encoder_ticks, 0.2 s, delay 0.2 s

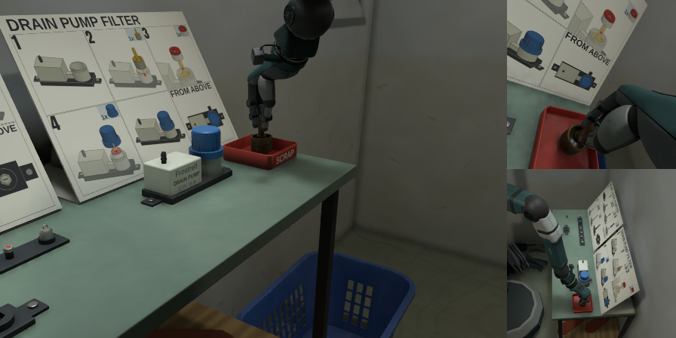R joints 17 81 88 -28 0, 611 -151 893, 4 -1 -100, 96 -29 5, 3, tips 15 38 124, 21 58 126, 4 53 124. Torso joints 935. Base. Camera -42 487 1122, 68 -65 -33, -68 -73 2
2239,2967,3047,1726,2046,3,15,38,124,21,58,126,4,53,124,935,0,0,2048

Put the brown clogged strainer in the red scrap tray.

2239,2989,3029,1719,2047,0,17,44,122,21,52,124,4,52,124,935,0,0,2048
